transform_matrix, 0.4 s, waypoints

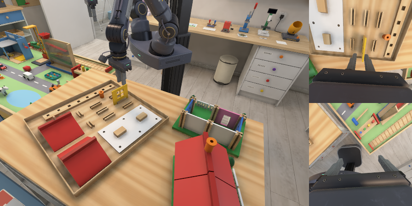R 373 -243 1049, 0 0 -100, 0 -100 0, 110. L 407 342 897, 0 1 -100, 32 -95 -1, 24. Base. Camera 620 1011 1345, -40 -65 -65, -87 49 4
right matrix: 1.000 0.000 -0.002 0.373 0.000 -1.000 0.000 -0.243 -0.002 0.000 -1.000 1.049; gripper: 0.110
left matrix: 0.947 0.321 0.000 0.407 0.321 -0.947 0.007 0.342 0.002 -0.007 -1.000 0.897; gripper: 0.024
base: 0.000 0.000 0.000

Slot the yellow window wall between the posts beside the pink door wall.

right matrix: 1.000 0.000 -0.001 0.374 0.000 -1.000 0.001 -0.243 -0.001 -0.001 -1.000 1.049
left matrix: 0.948 0.318 0.003 0.417 0.318 -0.948 0.004 0.332 0.004 -0.003 -1.000 0.879
